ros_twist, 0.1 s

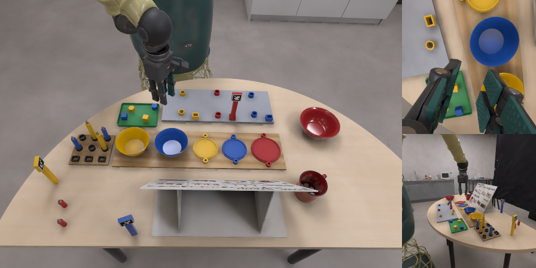R 566 -212 231, 0 1 -100, 64 -77 -1, 32. Camera 1148 -331 827, -53 24 -81, 36 93 4

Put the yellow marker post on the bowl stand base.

twist: {linear: {x: 0.006, y: -0.218, z: -0.016}, angular: {x: 0.02, y: 0.01, z: -0.39}}
gripper: {position: 0.036}
